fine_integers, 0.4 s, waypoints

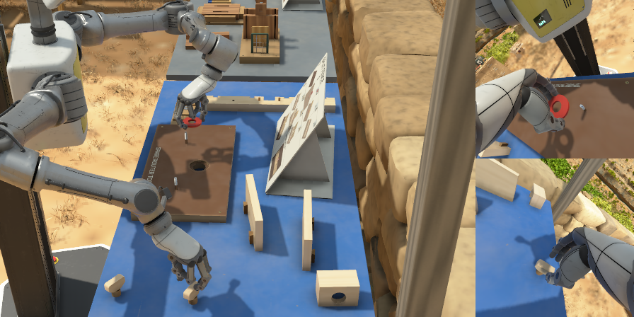R 341 -653 854, 0 0 -100, 75 -67 0, 33, tips 15 26 134, 26 75 136, 7 75 135, -11 44 71. L 444 -19 908, -1 1 -100, 91 42 0, 49, tips 13 -18 134, 25 -83 135, 6 -83 135, -11 -47 60. Camera 227 -1806 1923, 16 82 -54, 98 -20 -1
34114,-65287,85372,-28670,-12817,51,3284,1457,2620,13402,2568,7512,13558,730,7537,13516,-1096,4390,7087,44398,-1925,90769,-16890,-26373,-82,4893,1317,-1752,13381,2542,-8266,13528,643,-8264,13496,-1067,-4689,6030

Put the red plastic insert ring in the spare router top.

34103,-65260,85413,-28668,-12741,0,3316,1445,2645,13399,2565,7543,13561,636,7538,13538,-1097,4298,7177,44284,-9831,90470,-20482,-23735,-91,3466,1414,-2942,13204,2490,-7623,13513,648,-7831,13406,-1065,-4621,6064
